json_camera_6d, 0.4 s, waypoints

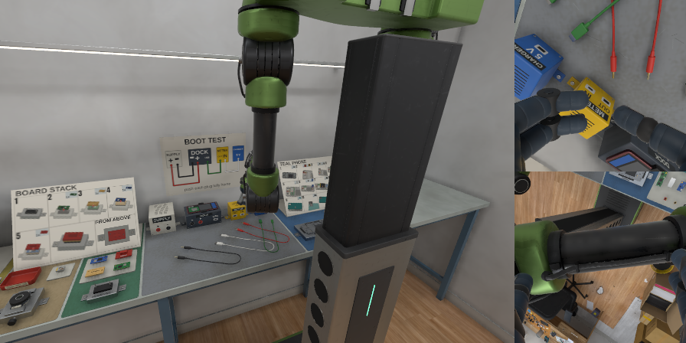R 549 -358 878, -29 96 2, 60 17 78, 126, tips 0 -75 146, 12 74 147, -12 74 147. L -47 147 1135, -7 78 62, -56 48 -67, 21, tips 0 20 130, 12 -18 131, -12 -18 131. Base. Camera 1525, 2 -94 -35
{"right": {"position": [0.549, -0.358, 0.878], "rotation": [-0.744, -0.237, 0.625, 0.603, 0.167, 0.780], "gripper": 0.126, "thumb": [0.000, -0.075, 0.146], "index": [0.012, 0.074, 0.147], "middle": [-0.012, 0.074, 0.147]}, "left": {"position": [-0.047, 0.147, 1.135], "rotation": [0.824, 0.392, -0.409, -0.563, 0.481, -0.672], "gripper": 0.021, "thumb": [0.000, 0.020, 0.130], "index": [0.012, -0.018, 0.131], "middle": [-0.012, -0.018, 0.131]}, "base": [0.000, 0.000, 0.000]}

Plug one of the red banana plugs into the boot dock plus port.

{"right": {"position": [0.551, -0.358, 0.882], "rotation": [-0.744, -0.235, 0.626, 0.602, 0.172, 0.780], "gripper": 0.126, "thumb": [0.000, -0.075, 0.146], "index": [0.012, 0.074, 0.147], "middle": [-0.012, 0.074, 0.147]}, "left": {"position": [-0.047, 0.166, 1.148], "rotation": [0.839, 0.354, -0.412, -0.539, 0.448, -0.713], "gripper": 0.021, "thumb": [0.000, 0.020, 0.130], "index": [0.012, -0.018, 0.131], "middle": [-0.012, -0.018, 0.131]}, "base": [0.000, 0.000, 0.000]}
